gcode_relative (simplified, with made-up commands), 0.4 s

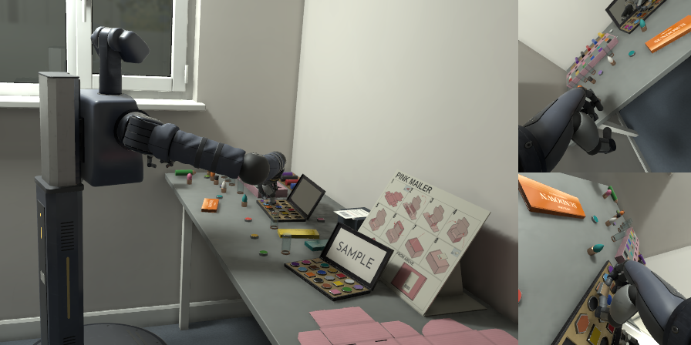R 610 -124 34, 30 -1 -95, 15 99 3, 11, tips 17 29 107, 18 64 108, 6 44 70, -9 41 63, -21 39 56. L 383 323 80, 4 3 -100, -94 34 -3, 22, tips 16 -21 106, 17 -72 108, 6 -43 74, -9 -40 66, -21 -39 59. Base. Camera -599 -1757 659, 56 79 -24, 82 -56 6

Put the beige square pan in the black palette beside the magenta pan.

T1 G91 G1 X77.8 Y45.2 Z5.2 A0.0 B-0.2 C-7.5 S8.3
